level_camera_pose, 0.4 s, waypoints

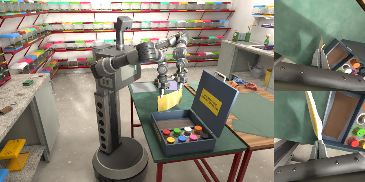R 173 585 1184, 0 100 0, 58 0 -81, 2. L 326 585 1292, -1 100 1, 58 1 -82, 2. Base. Camera 799, 0 42 91, 100 0 0
R543646546500600500558500419002 L581646573499600501558501418002 B500500500

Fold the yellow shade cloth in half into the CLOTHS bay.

R543646546500600500559500419001 L581646573500600500558500419001 B500500409
